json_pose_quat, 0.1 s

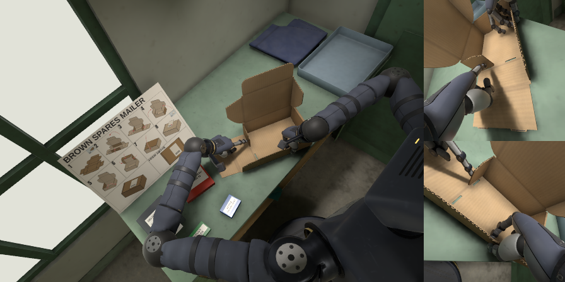R 401 -36 830, -23 1 -97, 97 -3 -23, 20, tips 15 40 123, 21 55 125, 4 96 127, -12 52 121, -28 50 109. L 505 189 813, 0 1 -100, -28 96 1, 0, tips 26 -84 87, 29 -143 97, 5 -40 64, -10 -38 59, -21 -38 54. Camera 69 321 1712, 51 -11 -86, -43 -89 -14
{"right": {"position": [0.401, -0.036, 0.830], "rotation": [0.085, -0.715, -0.690, 0.082], "gripper": 0.020, "thumb": [0.015, 0.040, 0.123], "index": [0.021, 0.055, 0.125], "middle": [0.004, 0.096, 0.127], "ring": [-0.012, 0.052, 0.121], "little": [-0.028, 0.050, 0.109]}, "left": {"position": [0.505, 0.189, 0.813], "rotation": [0.000, -0.142, 0.990, 0.006], "gripper": 0.000, "thumb": [0.026, -0.084, 0.087], "index": [0.029, -0.143, 0.097], "middle": [0.005, -0.040, 0.064], "ring": [-0.010, -0.038, 0.059], "little": [-0.021, -0.038, 0.054]}}

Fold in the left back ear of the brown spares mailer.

{"right": {"position": [0.402, -0.036, 0.821], "rotation": [0.096, -0.713, -0.688, 0.090], "gripper": 0.005, "thumb": [0.016, 0.054, 0.119], "index": [0.021, 0.045, 0.121], "middle": [0.004, 0.114, 0.126], "ring": [-0.012, 0.049, 0.120]}, "left": {"position": [0.499, 0.166, 0.809], "rotation": [0.001, -0.168, 0.986, 0.001], "thumb": [0.026, -0.083, 0.088], "index": [0.029, -0.145, 0.095], "middle": [0.005, -0.041, 0.065], "ring": [-0.010, -0.038, 0.058], "little": [-0.021, -0.038, 0.055]}}
